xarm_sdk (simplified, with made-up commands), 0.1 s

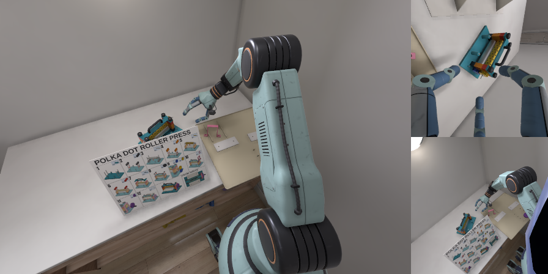R 574 -2 154, 18 74 -65, 63 42 65, 81, tips 0 -49 147, 42 25 147, -42 25 147. Base. Head -26 54. Camera 37 178 732, 52 -25 -81, -44 -90 0
arm.set_servo_cartesian([573.5, -1.7, 153.7, 135.3, -23.0, 144.9])
arm.set_gripper_position(483)
arm.move_thumb(0.0, -48.7, 146.9)
arm.move_index(41.6, 24.6, 147.0)
arm.move_middle(-41.6, 24.5, 146.9)
base.move(0.0, 0.0, 0.0)
head.move(-25.9, 54.3)

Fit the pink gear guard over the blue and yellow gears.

arm.set_servo_cartesian([559.4, -23.3, 159.2, 141.1, -8.4, 160.4])
arm.set_gripper_position(482)
arm.move_index(41.9, 24.5, 147.3)
arm.move_middle(-41.6, 24.6, 146.8)
base.move(0.1, 0.0, 0.0)
